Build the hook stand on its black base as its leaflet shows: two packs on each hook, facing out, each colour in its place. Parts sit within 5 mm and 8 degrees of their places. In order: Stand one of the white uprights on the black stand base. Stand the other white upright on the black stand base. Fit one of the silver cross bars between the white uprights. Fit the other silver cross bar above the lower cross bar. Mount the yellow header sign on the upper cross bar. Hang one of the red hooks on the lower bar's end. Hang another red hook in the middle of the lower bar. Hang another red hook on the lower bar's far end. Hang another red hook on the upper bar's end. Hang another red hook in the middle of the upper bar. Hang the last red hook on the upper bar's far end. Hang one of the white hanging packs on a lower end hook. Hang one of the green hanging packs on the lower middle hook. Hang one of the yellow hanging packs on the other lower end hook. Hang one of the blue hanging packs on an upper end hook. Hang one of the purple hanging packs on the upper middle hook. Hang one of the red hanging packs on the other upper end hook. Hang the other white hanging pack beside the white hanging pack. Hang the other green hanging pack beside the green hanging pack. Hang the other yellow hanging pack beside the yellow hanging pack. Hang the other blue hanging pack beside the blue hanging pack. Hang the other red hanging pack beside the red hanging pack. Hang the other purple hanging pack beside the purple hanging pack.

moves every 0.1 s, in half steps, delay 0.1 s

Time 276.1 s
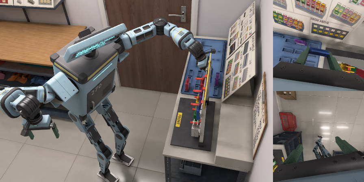C545 R365761445500600499400500502110e304728486 L588819594548587485470501405058e516763661

L403484445e498488501
L412484434e508486481
L420486420e517482459
L431488412e522478440
L437486404
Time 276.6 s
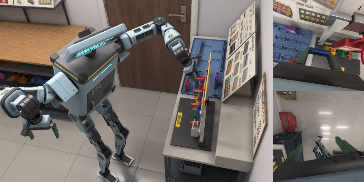C545 R365761445500600499400500502110e304728486 L567815579548587486470501405058e516761659

L443486402
L448484399
L449482400498498501500e515480404
L448480402e507476404
L446476403e501476402
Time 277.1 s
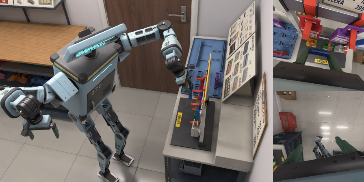C545 R365762445500600499400500502110e304728486 L551810550548587486471501404058e522755636

L446472403e494478399
L446474406e488480401
L448472409500500500500
L456474423
L469480436
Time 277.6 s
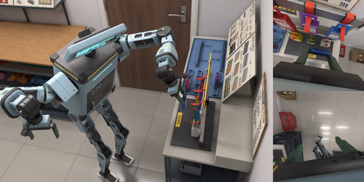C545 R365761445500600499400500502110e304728486 L537803524548587487472501404058e520750610

L499490446
L527500452
L538506464
L535508476
L522504489
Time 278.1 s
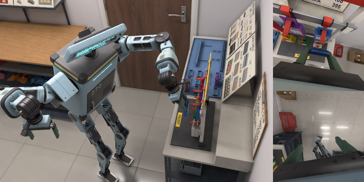C545 R365762445500600499400500502110e304728486 L541802512548587487472501404058e517751596

Le498494497
hold
hold
L515502496500498500500
L528502491
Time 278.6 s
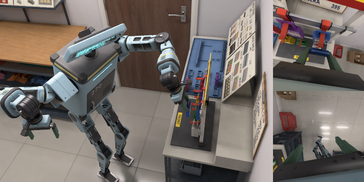C545 R365761445500600499400500502110e304728486 L543802511548586487472501404058e516750595

L530504490
L524502492500500497500
L518502494
L514504495
L510508497
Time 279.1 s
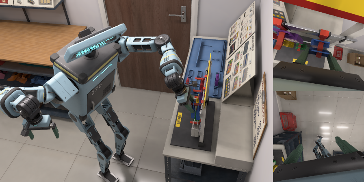C545 R365761445500600499400500502110e304728486 L550803509549586487472502404058e516752592

L506508498
L502506499
L500502500
hold
hold
L500500500500500500512
